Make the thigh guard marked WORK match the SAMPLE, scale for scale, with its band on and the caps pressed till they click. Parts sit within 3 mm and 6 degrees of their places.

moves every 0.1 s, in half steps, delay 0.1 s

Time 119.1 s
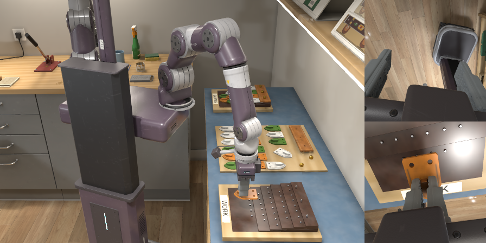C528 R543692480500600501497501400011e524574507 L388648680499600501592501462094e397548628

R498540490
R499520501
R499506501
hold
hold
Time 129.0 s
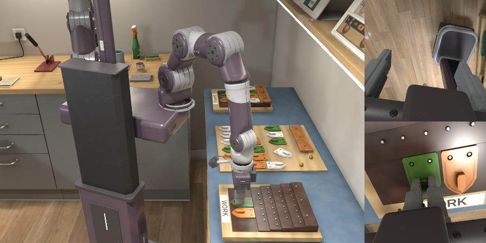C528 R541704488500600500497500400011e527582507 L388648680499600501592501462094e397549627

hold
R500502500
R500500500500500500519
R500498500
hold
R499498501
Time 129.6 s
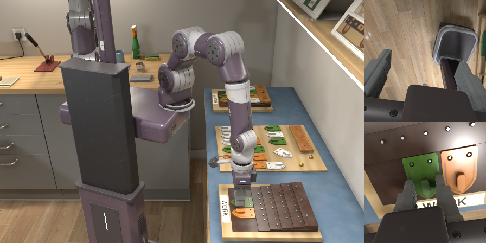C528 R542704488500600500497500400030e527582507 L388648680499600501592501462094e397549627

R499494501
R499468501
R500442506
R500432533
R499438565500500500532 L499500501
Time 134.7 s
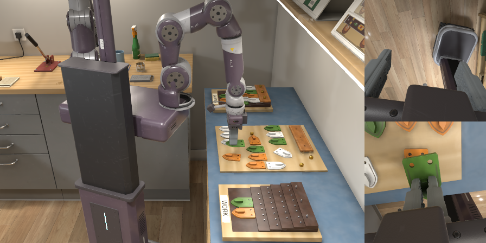C528 R544690551500600501499501400011e526565552 L388648680499600500592501461094e397548628

R506498391
R507500387
R506500385497500500500
R507500384
R507500384
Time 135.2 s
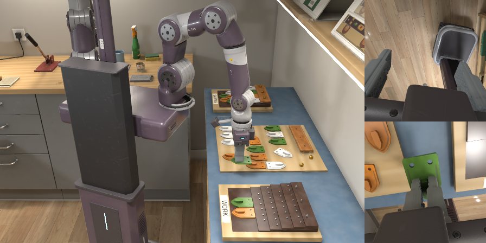C528 R546690524500600501498501400011e525567537 L388648680499600500592501461094e397548628

R507498384497500500500
R507498384
R507500384497502500500
R507500384
R507500384
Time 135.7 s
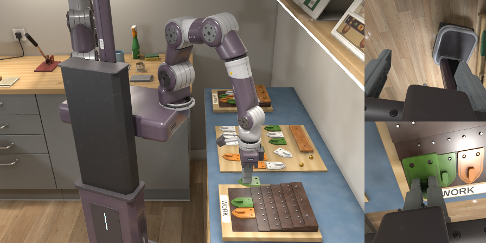C528 R548690490500600501497501400011e524573517 L388648680499600501592501461094e397548628

R506506388
R505526406
R505544430
R503546462
R501538487
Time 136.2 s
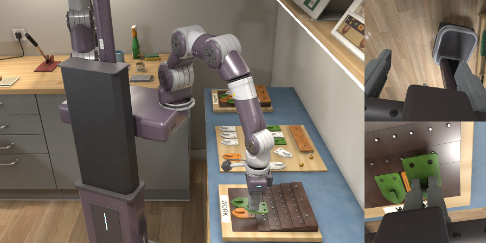C528 R550697469500600501497501400011e526585504 L388648679499600501592501462094e397548628

R499520499
hold
R499498501
hold
hold
R499502501
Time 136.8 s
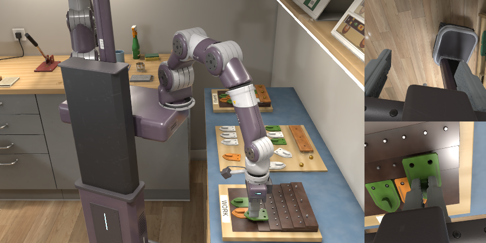C528 R549700469500600500497500400011e526587503 L388648680499600501592501461094e397548628

R497506503
R499510501
R499510501
R500508503
R500506503
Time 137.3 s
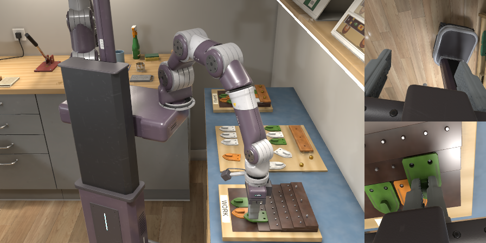C528 R549702469500600500497500400011e527589503 L388648680499600501592501461094e397548628

R499504501
hold
R499500501
hold
R499500501500502500519
hold
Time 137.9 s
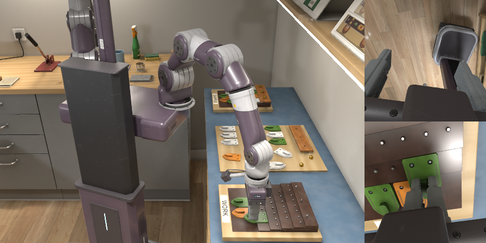C528 R549703469500600500497500400022e527590503 L388648680499600501592501461094e397548628

hold
hold
R500494500
R500472500
R500448506
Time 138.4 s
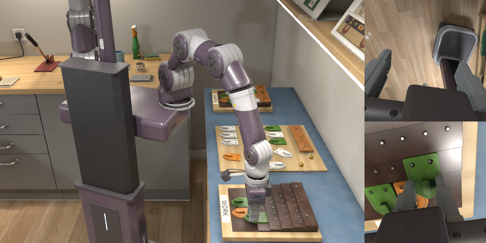C528 R549701469500600500496500400030e526588503 L388648680499600501592501461094e397548628

R497436533
R495440561500500500532
R492462585
R491484598
R491496606
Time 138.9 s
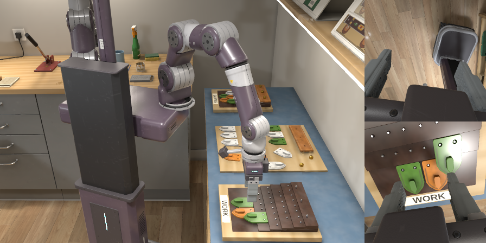C528 R548690483500600499496499400062e524576512 L388648680499600501592501462094e397548628

R491498606
R490500605
R490500605503502500500
R490498605
R490498605
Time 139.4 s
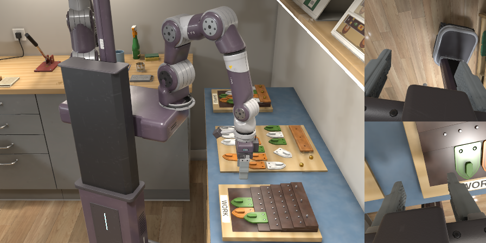C528 R546689511500600499495499400062e524569527 L388648680499600501592501461094e397548628

R491500604501500501500
R491500604e502490559
R492498602503502500500e498494564
R489500602
R491500598
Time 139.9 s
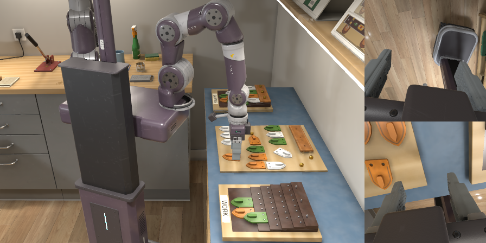C528 R544689539500600499494499400062e525566544 L388648680499600501592501461094e397548627

R492500594
R493508589
R494520582e509518555 Le500498500
R496536554e518532539
R498542523e518540519 Le501502499
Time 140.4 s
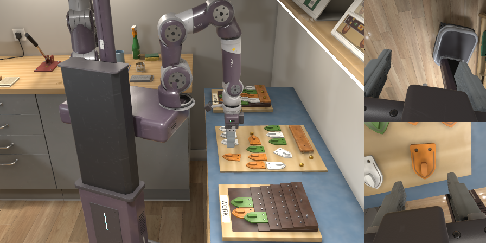C528 R542694563500600500494500400062e529568561 L388648680499600501592501461094e397548627

R500528506e507528504
R500508500e496510502
Re493502499
R500498500500502500500e494500500
Re494500500 Le500498500
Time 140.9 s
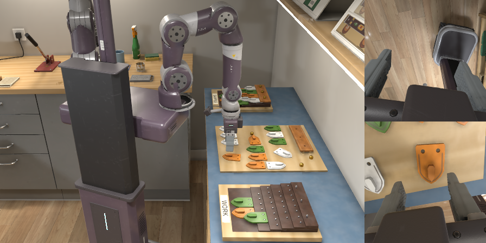C528 R541698564500600500494500400062e530572562 L388648680499600501592501462094e397548627

hold
hold
R500508492500508500468
R502516486500516500500
R502522486500516500500
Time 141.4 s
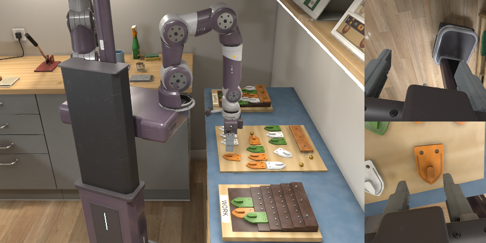C528 R542699563500600500489500401035e530573562 L388648680499600501592501461094e397548627

R501526487500514500500e539522496 Le500498500
R500530492e550526500
R500532497e544528503
R500524500e526524505
R500514500e511514502
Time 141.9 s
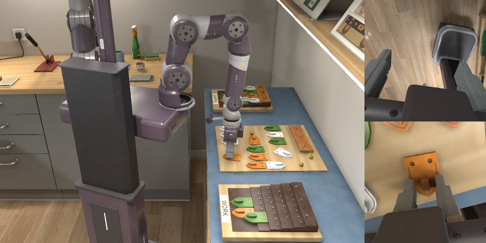C528 R542707561499600500481500402030e539579561 L388648680499600501592501461094e397548628

Re503506503
hold
R499500499
R499500499500500500470
hold
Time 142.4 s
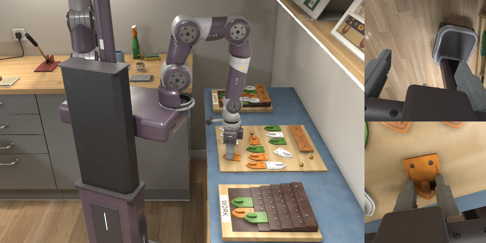C528 R542708561500600500482500402016e541581561 L388648680499600501592501461094e397548628

hold
hold
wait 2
R500472500
R501440496e476442497 Le499500499
R499420480e465424481 Le499500499
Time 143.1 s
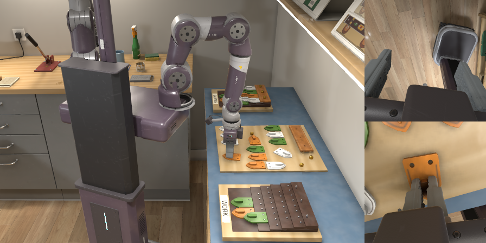C528 R542706561500600500482500402011e540579561 L388648680499600501592501462094e397548628

R503416462500498500500e473420467 Le501500499
R505442436500496500500e491444448 Le499500499
R506474415499494501500e506474429 Le499500499
R509492402500494503500e507492419 Le501500499
R515494396499494501500e496496417
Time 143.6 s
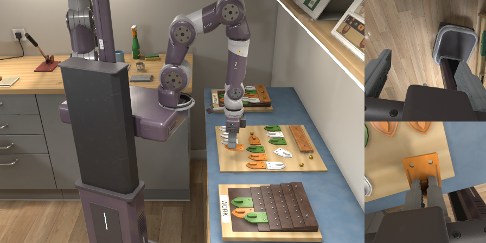C528 R543690545500600500485500401011e538564544 L388648680499600501592501461094e397548628

R516494392499494499500e472502427
R516492389499494499500e458502436
R515492391500494500500e458506442
R510496389499494499500e475510439
R509500388497494500500e485514440
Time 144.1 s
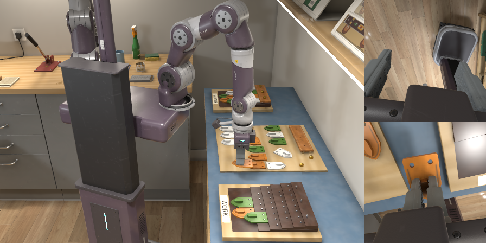C528 R546689520500600501490501401011e532565528 L388648680499600501592501462094e397548627

R510500386499494501500e487518441
R510502386499494501500e488522445
R510506392497494500500
R507526411
R503544435497498500500
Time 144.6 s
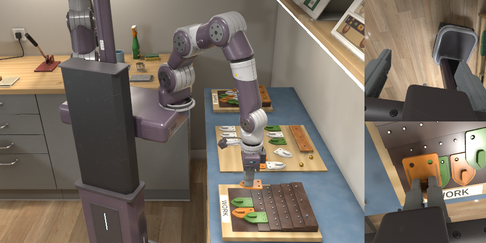C528 R549690490500600501496501400011e529570513 L388648680499600501592501462094e397548627

R503546465
R502536489
R500520500
hold
hold
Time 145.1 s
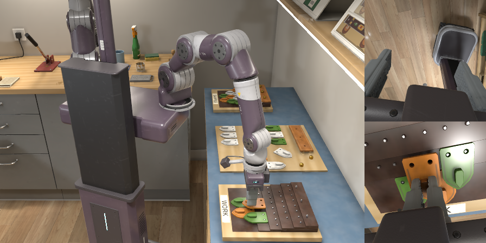C528 R550700481500600500497500400011e531580505 L388648680499600501592501462094e397548627

hold
hold
hold
R500504500500498500500
R500510500
R500512503
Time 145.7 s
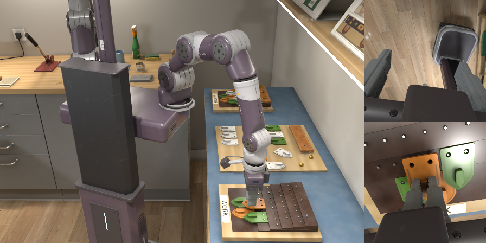C528 R550701481500600500497500400011e531581505 L388648680499600501592501461094e397548627

R500510503
R499508501
R499506501
hold
R499500501
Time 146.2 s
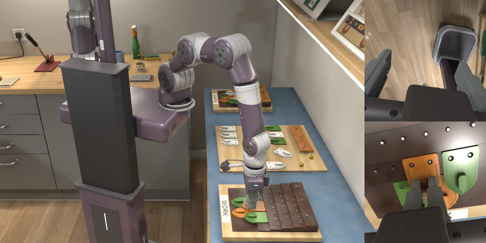C528 R550703481500600500497500400011e532583504 L388648680499600501592501462094e397548627

hold
hold
R499500501500500500519
hold
R500498500
hold
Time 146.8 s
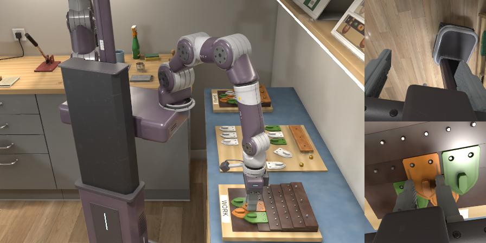C528 R550703481500600500497500400030e532583504 L388648680499600501592501462094e397548627

R500484500
R499458501
R498440517
R496436545
R494450574500500500532
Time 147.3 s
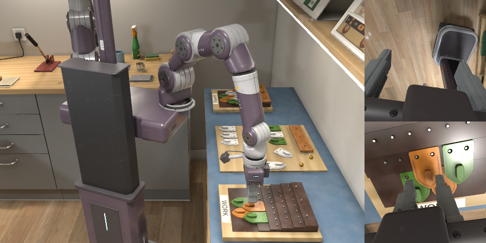C528 R550693485500600499497499400030e529573510 L388648679499600501592501462094e397548627

R492474594
R494492604501502501500
R494498606
R492500605
R491500604
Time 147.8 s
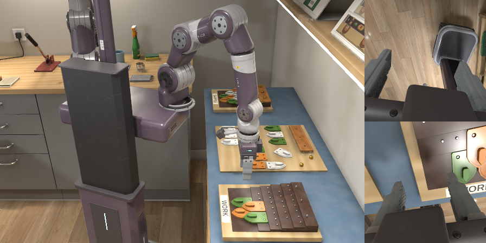C528 R548689512500600499496499400062e532566525 L388648680499600501592501462094e397548627

R490500605503502500500
R491498606
R492498605e510494575 Le500498500
R494498604500502500500e493498581 Le499496501
R494498601e486500583
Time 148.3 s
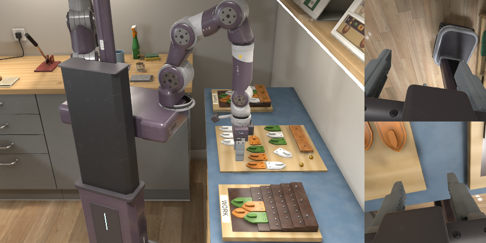C528 R546690538500600500495500400062e535564539 L388648680499600501592501462094e397548627

R495496596e477502580 Le500500500
R493498595e479502576
R493498592e483502571
R493500592501502501500e487502570 Le500498503
R496498595e487502570
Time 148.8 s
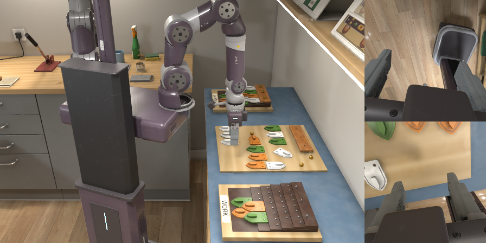C528 R545690563500600499494499400062e531564560 L388648680499600501592501462094e397548627

R495504599e491508571
R495514599e495516572
R496528578e504526561
R497542541e516540539 Le500502497
R499538513e518534522
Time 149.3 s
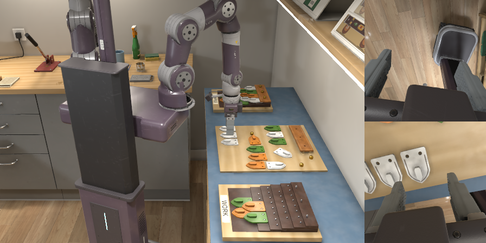C528 R544694587500600499494499400062e530568579 L388649680499600501592501461094e397548627

R499518501e509516508
Re499504501
hold
hold
hold
